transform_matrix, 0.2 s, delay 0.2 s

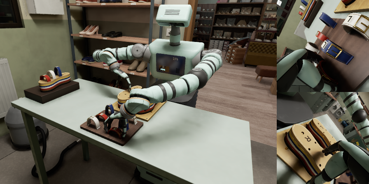R 361 -196 92, 6 2 -100, 0 100 2, 78, tips 12 -7 104, 17 84 106, 5 84 107. L 667 -28 26, 17 -1 -99, 0 100 -1, 63, tips 13 -2 104, 18 -78 105, 3 -78 105. Base. Camera 1148 336 473, -81 -44 -40, -49 87 3
right matrix: -0.998 0.004 0.056 0.361 0.006 1.000 0.023 -0.196 -0.056 0.023 -0.998 0.092; gripper: 0.078; thumb: 0.012 -0.007 0.104; index: 0.017 0.084 0.106; middle: 0.005 0.084 0.107
left matrix: -0.986 0.003 0.166 0.667 0.002 1.000 -0.009 -0.028 -0.166 -0.009 -0.986 0.026; gripper: 0.063; thumb: 0.013 -0.002 0.104; index: 0.018 -0.078 0.105; middle: 0.003 -0.078 0.105
base: 0.000 0.000 0.000

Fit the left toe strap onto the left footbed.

right matrix: -0.998 -0.004 0.066 0.425 -0.004 1.000 0.009 -0.200 -0.066 0.009 -0.998 0.108; thumb: 0.012 -0.006 0.104; index: 0.018 0.084 0.106; middle: 0.004 0.085 0.106
left matrix: -0.986 0.003 0.168 0.665 0.002 1.000 -0.009 -0.028 -0.168 -0.008 -0.986 0.027; gripper: 0.045; thumb: 0.013 -0.016 0.103; index: 0.018 -0.068 0.105; middle: 0.003 -0.074 0.105
base: 0.000 0.000 -0.001
